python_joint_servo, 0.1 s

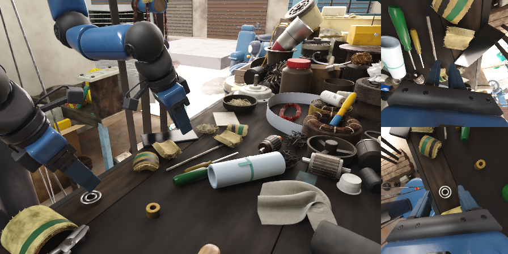R joints -13 -4 97 25 -80 114, 426 -36 69, 12 46 -88, 98 -22 2, 64. L joints -13 5 91 -23 -94 71, 486 214 87, 12 38 -92, -87 48 9, 23. Torso joints 807. Camera 824 -274 362, -49 76 -43, 84 54 -1
right.servo_j([-0.234, -0.076, 1.698, 0.443, -1.392, 1.994])
right.gripper.move(0.064)
left.servo_j([-0.222, 0.089, 1.596, -0.408, -1.643, 1.233])
left.gripper.move(0.023)
torso.move(0.807)

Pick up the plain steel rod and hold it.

right.servo_j([-0.248, -0.067, 1.645, 0.438, -1.362, 1.990])
left.servo_j([-0.250, 0.172, 1.390, -0.479, -1.534, 1.484])
